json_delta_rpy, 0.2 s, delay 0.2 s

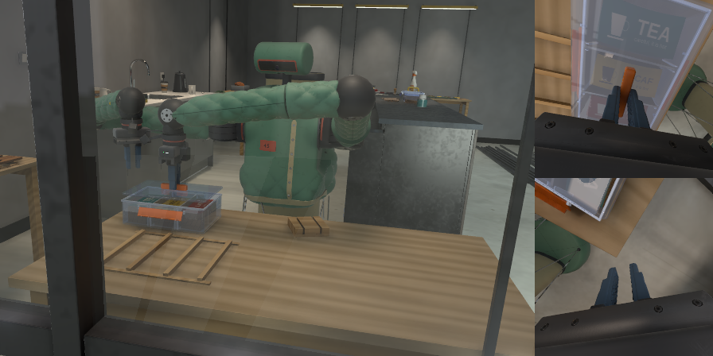R 482 -431 932, 0 0 -100, 70 -71 0, 20. L 604 -230 914, 0 0 -100, -100 -1 0, 13. Base. Camera 1797 307 1271, -95 -20 -25, -22 97 4

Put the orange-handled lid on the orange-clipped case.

{"left": {"grip": 0.00}, "base": {"forward": -0.1, "left": -0.1, "turn_left": 0.0}}
